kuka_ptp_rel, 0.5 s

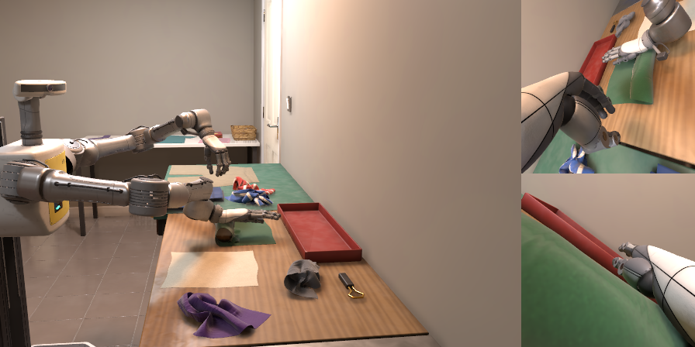R joints 81 37 -80 90 -163 66 -89, 781 -29 0, 52 1 -85, 85 2 52, 40, tips 30 104 101, 29 155 105, 5 166 110, -19 156 105. L joints 66 70 -41 108 94 -72 3, 654 263 174, 0 0 -100, -65 76 0, 31, tips 15 -27 134, 25 -74 135, 7 -74 135, -11 -74 131. Torso joints 554. Base. Camera 622 -1627 571, 11 97 -21, 99 -11 1

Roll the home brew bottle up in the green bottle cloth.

R: PTP_REL {A1 0.46, A2 -1.29, A3 0.13, A4 -4.90, A5 0.80, A6 -3.35, A7 -1.39}
R: GRIP(39.2)
